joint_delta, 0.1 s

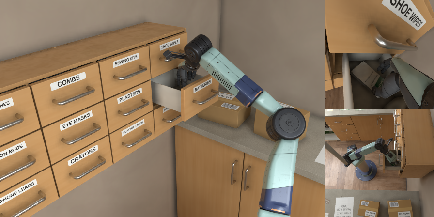R joints -66 -42 -78 56 -75 88 43, 209 -565 1274, 12 -7 -99, 4 -100 8, 50, tips 15 14 125, 24 79 126, 6 79 125, -10 40 66, -21 39 60. Camera 327 602 1785, -3 -89 -46, -100 5 -4

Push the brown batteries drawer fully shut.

R548477570509528464371495t500503500i500498500m500496500l500500500
